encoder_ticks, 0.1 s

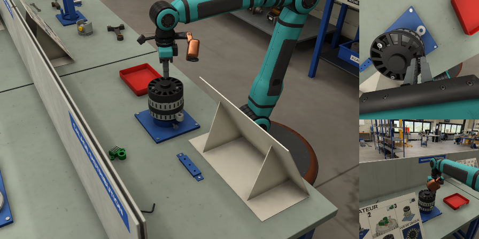R joints -4 -18 113 0 85 -165, 473 32 193, 0 1 -100, -19 -98 -1, 9. Base. Camera 765 1187 894, -23 -76 -61, -96 29 -1
2000,1846,3330,2052,3016,174,9,0,0,2048

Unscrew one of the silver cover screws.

2000,1847,3330,2052,3016,168,0,0,0,2048
